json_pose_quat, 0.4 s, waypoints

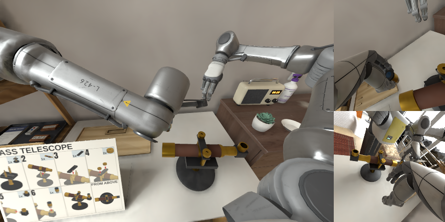R 505 -403 301, 0 0 -100, -50 87 0, 49, tips 13 18 134, 25 83 136, 6 84 135, -11 43 71. L 429 -146 267, 0 1 -100, -97 22 0, 23, tips 15 -30 134, 26 -71 136, 7 -69 135, -11 -46 60. Base. Head -21 39. Camera 135 -33 586, 72 -28 -63, -36 -93 0
{"right": {"position": [0.505, -0.403, 0.301], "rotation": [0.001, -0.260, 0.966, -0.002], "gripper": 0.049, "thumb": [0.013, 0.018, 0.134], "index": [0.025, 0.083, 0.136], "middle": [0.006, 0.084, 0.135], "ring": [-0.011, 0.043, 0.071]}, "left": {"position": [0.429, -0.146, 0.267], "rotation": [0.005, -0.624, 0.782, 0.005], "gripper": 0.023, "thumb": [0.015, -0.030, 0.134], "index": [0.026, -0.071, 0.136], "middle": [0.007, -0.069, 0.135], "ring": [-0.011, -0.046, 0.060]}, "base": [0.000, 0.000, 0.000], "head": [-0.366, 0.679]}

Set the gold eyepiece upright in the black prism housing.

{"left": {"position": [0.381, -0.247, 0.293], "rotation": [-0.003, -0.420, 0.907, 0.001], "gripper": 0.008, "thumb": [0.016, -0.051, 0.128], "index": [0.024, -0.058, 0.132], "middle": [0.006, -0.060, 0.131]}, "head": [-0.364, 0.679]}
